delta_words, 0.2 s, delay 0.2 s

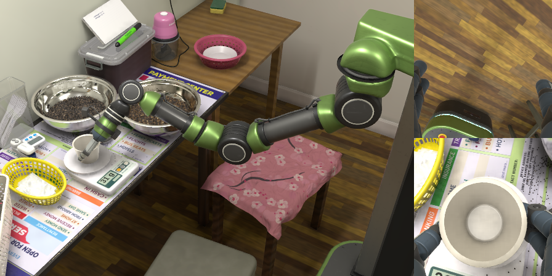R -351 1063 1259, -57 81 14, 23 0 97, 67, tips 0 -43 146, 12 42 147, -12 40 147. L 456 1320 375, -3 100 -2, -100 -2 8, 126, tips 0 75 145, 12 -74 147, -12 -74 147. Camera 1881, 1 63 78, 100 -1 0

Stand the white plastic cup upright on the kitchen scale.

R right 0 tipaway 0 open 51t500471501i500529501m500530501 L right 0 tipaway 0
